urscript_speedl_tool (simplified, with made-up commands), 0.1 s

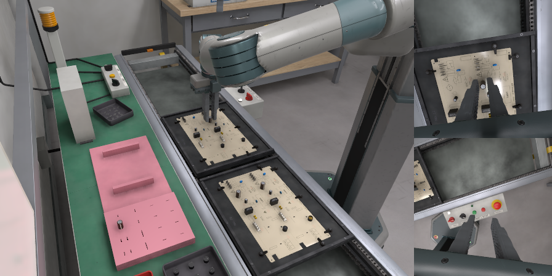R 53 376 1292, 0 100 0, 4 0 100, 36. L 18 652 954, 0 100 0, 91 0 42, 18. Base. Camera 662, 1 62 79, 100 -1 0

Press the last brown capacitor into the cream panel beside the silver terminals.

right: speedl(in_tool([0.000, 0.000, 0.000, 0.00, 0.00, 0.00]), a=5)
right: rq_move(183)
left: speedl(in_tool([-0.004, -0.014, -0.070, 0.00, 0.00, 0.00]), a=5)
left: rq_move(219)
set_base([0.000, 0.000, 0.00])
